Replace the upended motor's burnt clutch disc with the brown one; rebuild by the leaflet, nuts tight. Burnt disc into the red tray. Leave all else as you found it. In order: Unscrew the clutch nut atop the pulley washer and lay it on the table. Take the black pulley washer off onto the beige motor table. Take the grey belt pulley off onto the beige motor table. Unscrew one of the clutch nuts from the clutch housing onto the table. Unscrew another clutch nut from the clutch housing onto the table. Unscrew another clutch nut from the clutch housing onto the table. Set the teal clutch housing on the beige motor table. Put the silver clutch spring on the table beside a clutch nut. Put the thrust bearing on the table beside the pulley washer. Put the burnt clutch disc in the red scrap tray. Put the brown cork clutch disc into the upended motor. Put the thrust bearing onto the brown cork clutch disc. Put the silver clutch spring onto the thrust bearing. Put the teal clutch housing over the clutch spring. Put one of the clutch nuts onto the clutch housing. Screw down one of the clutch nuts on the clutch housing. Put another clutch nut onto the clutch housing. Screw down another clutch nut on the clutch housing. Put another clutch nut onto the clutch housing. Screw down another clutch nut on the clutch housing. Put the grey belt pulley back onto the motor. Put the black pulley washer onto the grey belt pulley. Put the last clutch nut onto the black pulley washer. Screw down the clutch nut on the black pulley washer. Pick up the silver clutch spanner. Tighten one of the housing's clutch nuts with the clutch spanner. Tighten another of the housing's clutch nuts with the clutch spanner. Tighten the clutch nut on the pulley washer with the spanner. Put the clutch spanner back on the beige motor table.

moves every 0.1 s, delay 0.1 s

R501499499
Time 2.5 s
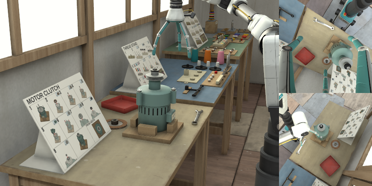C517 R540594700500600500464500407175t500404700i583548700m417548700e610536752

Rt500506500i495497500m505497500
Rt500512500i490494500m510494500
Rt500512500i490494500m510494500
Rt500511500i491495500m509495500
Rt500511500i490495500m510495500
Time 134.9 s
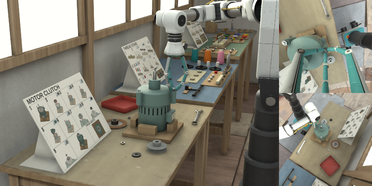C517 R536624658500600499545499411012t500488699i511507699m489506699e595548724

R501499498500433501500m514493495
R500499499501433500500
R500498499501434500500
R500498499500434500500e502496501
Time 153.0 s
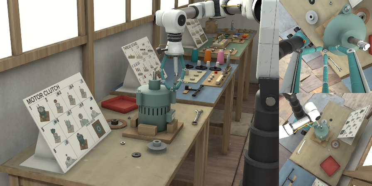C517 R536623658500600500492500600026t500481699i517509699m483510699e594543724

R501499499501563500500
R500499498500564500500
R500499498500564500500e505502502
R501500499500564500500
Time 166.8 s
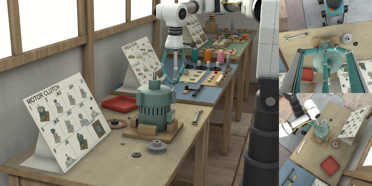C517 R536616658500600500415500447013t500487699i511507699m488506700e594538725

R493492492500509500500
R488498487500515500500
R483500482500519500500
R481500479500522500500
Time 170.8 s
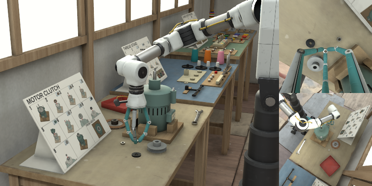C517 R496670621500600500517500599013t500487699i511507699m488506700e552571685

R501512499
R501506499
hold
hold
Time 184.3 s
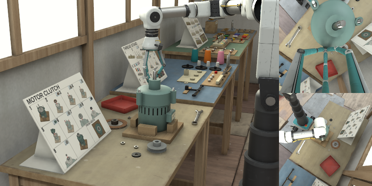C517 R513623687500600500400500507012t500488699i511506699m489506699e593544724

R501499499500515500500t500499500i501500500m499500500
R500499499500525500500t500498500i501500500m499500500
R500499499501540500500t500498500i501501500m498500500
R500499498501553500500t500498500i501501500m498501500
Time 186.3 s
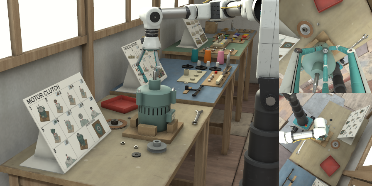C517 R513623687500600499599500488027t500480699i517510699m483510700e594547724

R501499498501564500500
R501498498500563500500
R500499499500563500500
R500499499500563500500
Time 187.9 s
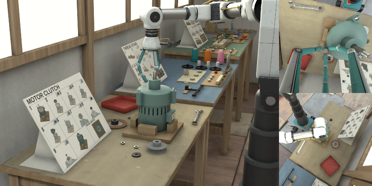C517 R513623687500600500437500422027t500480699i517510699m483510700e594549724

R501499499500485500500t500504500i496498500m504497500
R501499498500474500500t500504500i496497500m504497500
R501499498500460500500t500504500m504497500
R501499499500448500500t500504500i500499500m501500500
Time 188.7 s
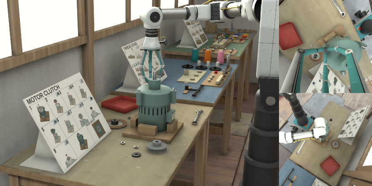C517 R513623687500600500516500401014t500487699i511507699m488506700e594549724

R501499499500437500500
R501499499500437500500i487493495
R501500499500437500500
R501500499500436500500
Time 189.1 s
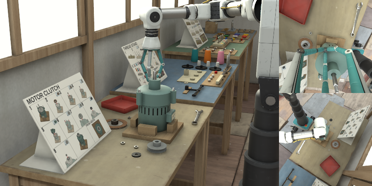C517 R513623687500600500581500441012t500488699i511506699m489505699e594547724

R501500499500436500500
R501500499500436500500e501496501
R501500499500437500500
R501499499500437501500
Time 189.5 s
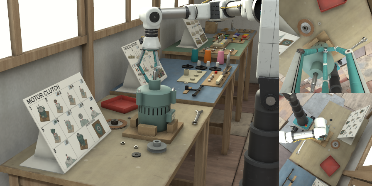C517 R513623687501600500599500516012t500488699i511507699m489505699e593547724

R501500499500437500500m516494494
R501500499500436500500
R501500499500436500500
R501500499500436500500
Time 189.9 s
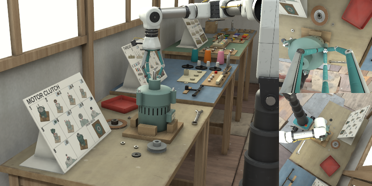C517 R513623687500600500559500580012t500488699i511507699m489505699e593546724

R501500499500437500500
R501500499500437500500e501496501
R501500499500436500500
R501500499500436500500
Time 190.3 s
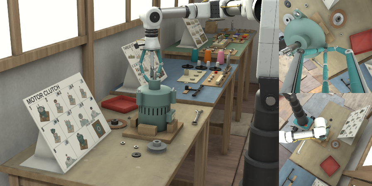C517 R513623687500600500486500599012t500488699i511507699m489506699e593545724

R501500499500436500500
R501500499500437500500
R500500499500437500500
R500500499500440500500
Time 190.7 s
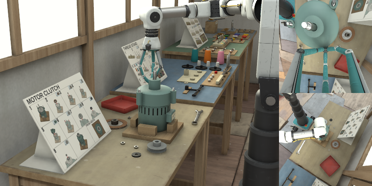C517 R513623687500600500426500567012t500488699i511507699m489506699e593545724

R500500499500458500500
R500500499500478500500
hold
hold
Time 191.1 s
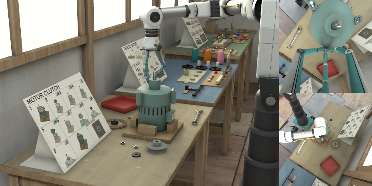C517 R513623687500600500400500509012t500488699i511507699m489506699e593544724

hold
R500500499500503500500t500507498i490495497m511495497
R500500499500507500500t500502499i497498499m504498499
R500500499500516500500t500499500i501500500m499500500
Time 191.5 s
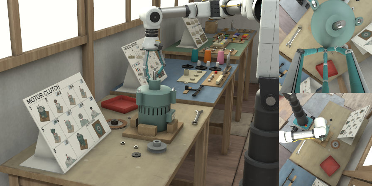C517 R513623687500600500400500507012t500488699i511507699m489506699e593544724

R500500499500526500500t500499500i501501500m499500500e502499501
R501500498500541500500t500498500i501501500m498501500
R500499498501553501500t500498500i501501500m498501500
R501499498501561500500t500496500i503502500m497502500
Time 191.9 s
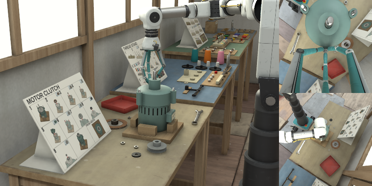C517 R513624687501600500404501528016t500486699i513507699m488507699e593544724

R500499499500563500500
R500499499500563500500m497501500
R501499499500563500500t500499500m498501500e503501501
R501499498500564500500t500499500
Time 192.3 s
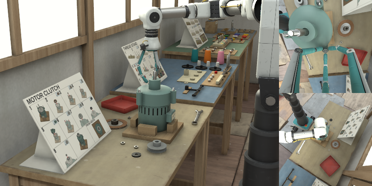C517 R513624687501600500456500590024t500482699i516509699m484509700e593545724

R501499498500564500500
R501499499501564500500t500499501i501500500
R501499499501563500500
R501499498501563500500e502500501
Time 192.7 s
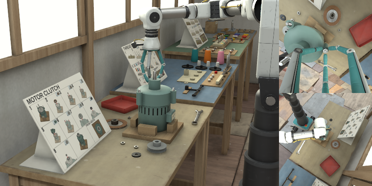C517 R513624687501600499523500597025t500481699i516509699m483509700e593546724

R501499498500563500500
R500499499500564500500
R500499499500564500500
R501499499500564500500
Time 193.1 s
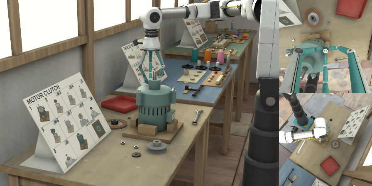C517 R513624687500600499589500545026t500480700i517509699m483510700e593546724

R501499498501563500500
R501498499501563500500
R500499499500564500500e501501500
R501499499500564500500
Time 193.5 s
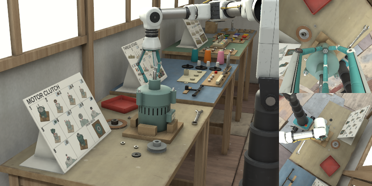C517 R513624687500600500595500469026t500480700i517509699m483510700e594548724

R501499499500564500500
R501499498500563500500
R500499498500563500500
R500499498500563500500
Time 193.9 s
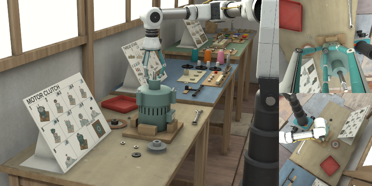C517 R513624687500600499553500415026t500480700i517509699m483510700e594548724

R501499499500564500500e500499500
R501499499500564500500
R501499499500560500500
R501499498500542500500
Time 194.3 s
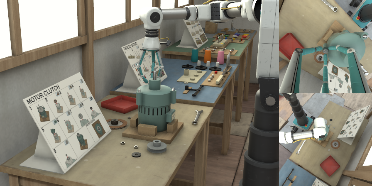C517 R513624687500600500469500405026t500480700i517509699m483510700e594548724

hold
hold
hold
hold
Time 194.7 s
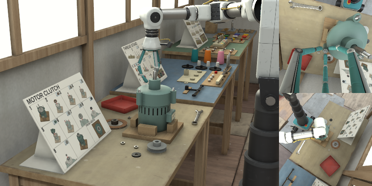C517 R513624687499600500437500422026t500480700i517509699m483510700e594549724

R501499499500498500500t500504500i497499500m503499500
R501499499500494500500t500506500i496498500m505498500
R501499499500485500500t500506500i496498500
R500499499500475500500t500506500i496498500m504497500
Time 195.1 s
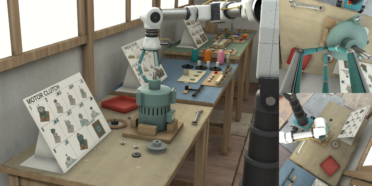C517 R513624687500600500440500420019t500485700i514508699m487508700e594549724

R500499499501460500500t500506500i496498500m504497500
R500499498501448500500t500501500i499500500m501500500
R500499498500440500500t500505498i495496498m506497498
R501500498500437500500t500510496i490493496m511494495
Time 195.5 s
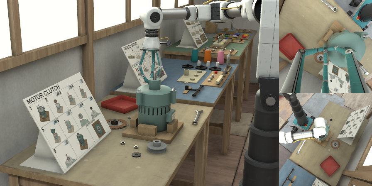C517 R513624687500600500487500401016t500487701i513508700m487507700e594549724

R501499499500436500500t500513495i486491494m515492494
R501499498500436500500e501495501
R501499498500436500500
R501499498500436500500i488492495
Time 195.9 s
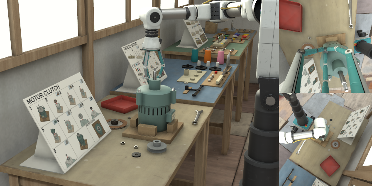C517 R513624687500600500560500420013t500488700i511506699m488506699e594548724

R501499498500437500500
R501499498500437500500
R501499499500437500500
R502499499500436501500
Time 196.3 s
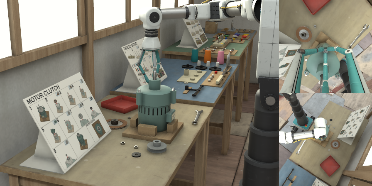C517 R513624687500600499599499486012t500488700i511506699m489506699e593547724

R502499499500436501500
R502499499500436500500e501496501
R501499499500436500500
R501499499500437500500
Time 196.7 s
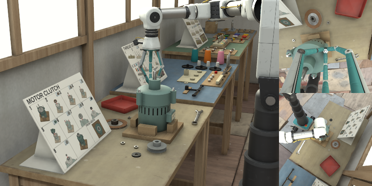C517 R513624687500600500580500560012t500488700i512506699m489506699e594547724

R501499499500437500500
R501499499500437500500
R501499499500436500500
R501499500500436500500
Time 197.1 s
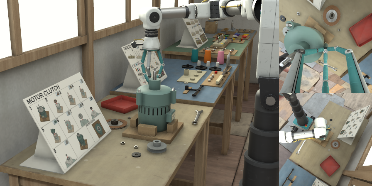C517 R513624687501600500515500599012t500488700i512506699m489506699e593546724

R501499500500436501500e502497501
R501499500500436501500
R501499499500437500500
R500500499500437500500
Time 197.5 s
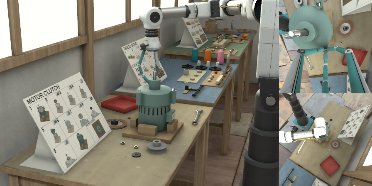C517 R513624687500600500441500580012t500488700i512506699m489507699e593545724

R500500499500436500500
R500499499500440500500
R500499499500458500500
R500500499500479500500i486493495m513491495
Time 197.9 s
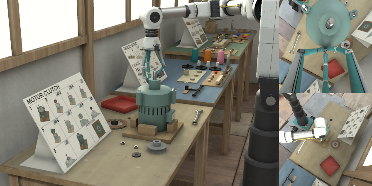C517 R513624687500600500402500519012t500488699i512506699m489507699e593545724

hold
hold
hold
R500499499501502500500t500509497i490495496m510494496
R500499499501506500500t500503499i497498499m503498499
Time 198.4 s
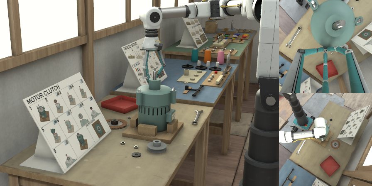C517 R513624687500600500400500508012t500488700i511506699m489506699e593545724

R500500499500515500500t500499500i501500500m499500500e501496501
R501500499500525501500t500499500i501501500m499501500
R501499499500540501500t500499500i501502500m498501500
R501499498500552500500t500498500i501502500m498501500
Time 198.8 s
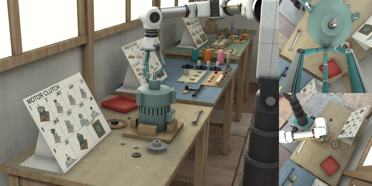C517 R513624687500600500403500523016t500486700i513507699m488507700e593544724

R501499498500560500500t500494500i504503500m495503500
R500499499500563500500t500494500m496502500
R501499499500564500500t500496500
R501499499500564500500t500499500
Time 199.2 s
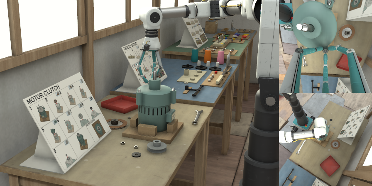C517 R513624687500600500439500580026t500481700i517510699m484510700e593545724

R501499498500564500500
R501499498500563500500
R501499498500563500500e501501500
R501499499500563500500
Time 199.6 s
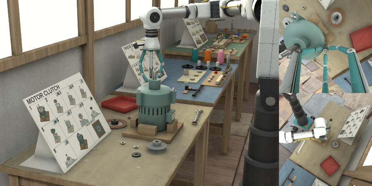C517 R513624687500600500513500599028t500480700i518510699m483510700e594546724

R501499499500564500500
R500499499500564500500
R501499499501564500500
R501499499501563500500e500500500
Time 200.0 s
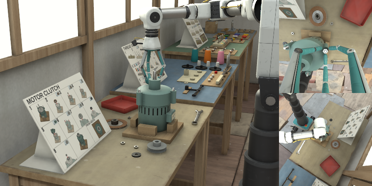C517 R513624687500600499579500561028t500480700i518510699m483510700e594546724

R501499498500563500500
R500498498500564500500
R501499499500564500500
R500499499500564500500
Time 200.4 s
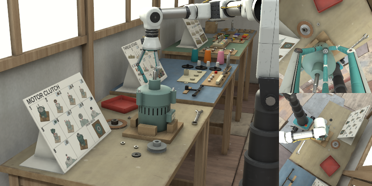C517 R513624687500600500599500488028t500480700i518510699m483510700e594547724

R500499499500563500500
R501499498500563500500
R501499498500563500500e500499500
R501499498500564500500
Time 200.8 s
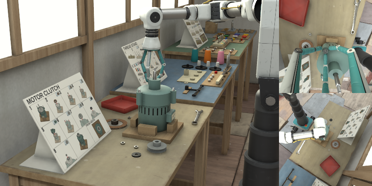C517 R513624687500600500562500421028t500480700i518510699m483510700e594548724

R501499499500564500500
R501499499500564500500
R501499499500563500500
R500499498500560500500
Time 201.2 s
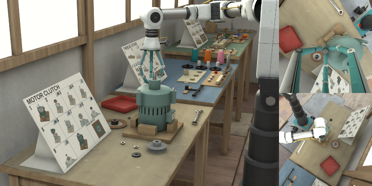C517 R513624687499600500488500401028t500480700i518510699m483510700e594548724

R500499498500542500500
hold
R501499499
R501499499500501500500
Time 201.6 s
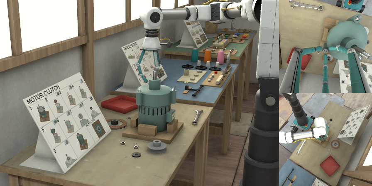C517 R513624687499600500437500422028t500480700i518510699m483510700e594549724

hold
Rt500504500i498499500m503499500
R501499499500498500500t500506500i496498500m505497500
R501499499500494500500t500506500
R501499499500485500500t500506500i496498500m504497500
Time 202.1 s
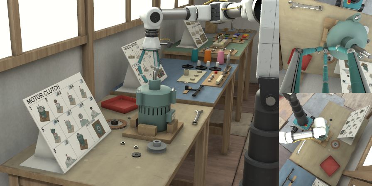C517 R513624687499600500437500423024t500482700i517510699m484509700e594549724

R501499498500474500500t500506500i496498500m505497500
R501499498500460500500t500501500i496498500m501500500
R501499498500448500500t500504498i498498499m503499498
R500499498501440500500t500508497i494495497m509496496e500495501
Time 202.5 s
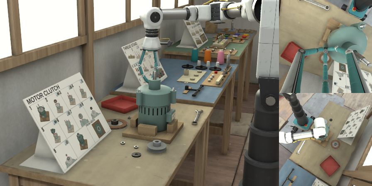C517 R513624687500600500461500408015t500487701i512508700m487506700e594549724

R500499499501437500500t500512495i490493495m515493494
R501499498500436500500t500513495i488492495m516492494
R501499498500436500500t500512496i488492495
R501498498500437500500
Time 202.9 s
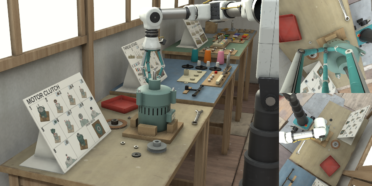C517 R513624687500600500535500406013t500488699i511507699m488506699e594548724

R501498498500437500500
R501498498500436500500
R502499499500436500500e502496501
R502498499500436500500
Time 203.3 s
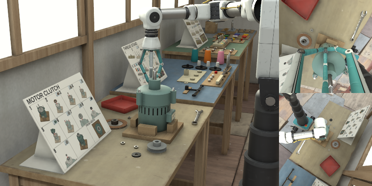C517 R513624687500600500586500449012t500488699i511507699m489506699e594548724

R502498499500437500500
R501499499500437500500
R501499499500437501500
R501498499500436501500
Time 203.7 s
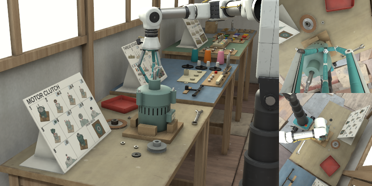C517 R513624687501600500594500534012t500488699i511507699m489506699e593546724

R501498499500436500500
R501498500500436500500
R501499500500437500500e501496501
R501499500500437500500
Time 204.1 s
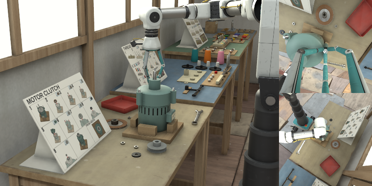C517 R513624687500600500543500590012t500488699i511507699m489506699e593546724

R501498499500436500500
R501498499500436500500
R501498499500436501500
R501499500500437501500
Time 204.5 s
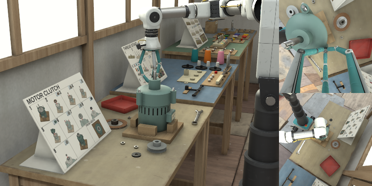C517 R513623687501600500467500594012t500488699i512507699m489506699e593545724

R500499499500437500500
R500498499501437500500e501496501
R500498499500440500500
R500498499500458500500i487493495m513491495
